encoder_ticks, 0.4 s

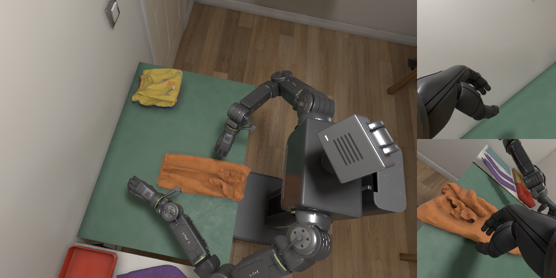R joints 12 50 -34 136 -118 71 161, 324 -111 102, 0 0 -100, 24 97 0, 22, tips 13 22 104, 18 57 105, 4 57 105, -11 57 102, -23 59 92. L joints 42 38 -63 89 -22 -20 88, 647 104 122, 58 -35 -73, -72 19 -67, 31, tips 13 -18 105, 17 -61 105, 4 -61 105, -10 -61 103, -23 -63 92. Torso joints 735. Base. Camera 398 262 1155, 1 -36 -93, -98 -20 7
2182,2618,1657,3600,705,2854,3875,22,13,22,104,18,57,105,4,57,105,-11,57,102,-23,59,92,2530,2479,1334,3059,1796,1816,3047,31,13,-18,105,17,-61,105,4,-61,105,-10,-61,103,-23,-63,92,735,0,0,2048

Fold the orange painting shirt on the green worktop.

2182,2618,1657,3599,705,2854,3874,22,12,22,105,17,57,105,4,57,106,-11,57,102,-23,59,92,2614,2523,1268,3087,2281,1563,2651,31,13,-18,105,17,-61,105,4,-60,105,-10,-61,102,-23,-63,92,736,0,0,2048
